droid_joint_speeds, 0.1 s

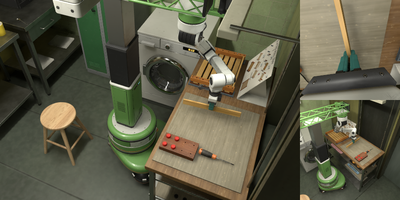R joints -86 47 123 135 -39 -102 -62, 525 -47 952, 0 -1 -100, -9 100 -1, 9. Torso joints 605. Base. Camera 673 -1288 2311, -28 62 -73, 91 40 -1

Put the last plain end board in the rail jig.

[-0.88, 0.58, 0.23, 0.31, -0.18, 0.36, -0.37, 1.00, -0.005, 0.000, 0.000, 0.00]
